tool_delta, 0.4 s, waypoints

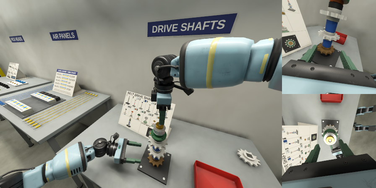R 88 266 319, 3 100 1, -16 1 -99, 62. L -12 513 313, 99 16 -3, -4 0 -100, 76. Base. Head 16 27. Camera 1354, 0 45 89, 100 0 0

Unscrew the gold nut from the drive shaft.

R499501520499496520500 L496498521500499500500 B500500500
